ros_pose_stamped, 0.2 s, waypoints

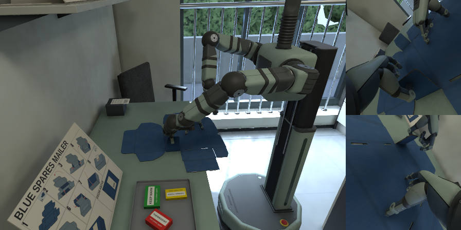R 446 -21 14, -9 0 -100, 94 33 -8, 61, tips 13 -10 103, 13 90 103, 5 37 62, -9 34 55. L 583 96 51, 3 -12 -99, -24 96 -13, 31, tips 13 -9 91, 13 -69 92, 5 -37 63, -8 -34 56. Base. Camera 599 1022 693, -3 -88 -48, -100 5 -2
right_pose: {position: {x: 0.4455, y: -0.0210, z: 0.0144}, orientation: {x: -0.580, y: -0.813, z: 0.024, w: 0.035}}
right_gripper: {position: 0.0615}
right_thumb: {thumb_x: 0.0129, thumb_y: -0.0105, thumb_z: 0.1033}
right_index: {index_x: 0.0128, index_y: 0.0905, index_z: 0.1028}
right_middle: {middle_x: 0.0054, middle_y: 0.0367, middle_z: 0.0624}
right_ring: {ring_x: -0.0086, ring_y: 0.0338, ring_z: 0.0554}
left_pose: {position: {x: 0.5827, y: 0.0956, z: 0.0515}, orientation: {x: -0.122, y: 0.991, z: -0.063, w: 0.009}}
left_gripper: {position: 0.0314}
left_thumb: {thumb_x: 0.0126, thumb_y: -0.0089, thumb_z: 0.0909}
left_index: {index_x: 0.0129, index_y: -0.0694, index_z: 0.0917}
left_middle: {middle_x: 0.0050, middle_y: -0.0365, middle_z: 0.0628}
left_ring: {ring_x: -0.0084, ring_y: -0.0342, ring_z: 0.0556}
base: {forward: 0.0000, left: 0.0000, turn_left: 0.000}

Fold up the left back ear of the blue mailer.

right_pose: {position: {x: 0.4429, y: -0.0219, z: 0.0079}, orientation: {x: -0.578, y: -0.814, z: 0.038, w: 0.045}}
right_gripper: {position: 0.0587}
right_thumb: {thumb_x: 0.0130, thumb_y: -0.0101, thumb_z: 0.1037}
right_index: {index_x: 0.0146, index_y: 0.0850, index_z: 0.1044}
right_middle: {middle_x: 0.0054, middle_y: 0.0368, middle_z: 0.0624}
right_ring: {ring_x: -0.0087, ring_y: 0.0337, ring_z: 0.0560}
left_pose: {position: {x: 0.5850, y: 0.0746, z: 0.0395}, orientation: {x: -0.122, y: 0.992, z: -0.027, w: 0.003}}
left_thumb: {thumb_x: 0.0128, thumb_y: -0.0088, thumb_z: 0.0913}
left_index: {index_x: 0.0129, index_y: -0.0693, index_z: 0.0917}
left_middle: {middle_x: 0.0059, middle_y: -0.0365, middle_z: 0.0624}
left_ring: {ring_x: -0.0084, ring_y: -0.0344, ring_z: 0.0557}
